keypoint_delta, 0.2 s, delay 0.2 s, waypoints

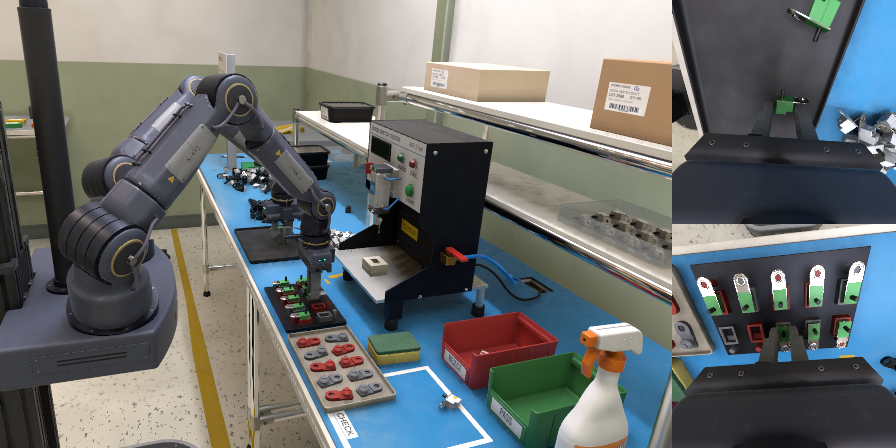R -27 585 1148, 0 100 0, -35 0 94, 15. L -136 603 1520, 0 100 0, 91 1 41, 30. Base. Camera 622, 2 34 94, 100 -5 0

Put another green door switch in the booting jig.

R499500500506500490498500511 L500500500473499488527500512 B500500500
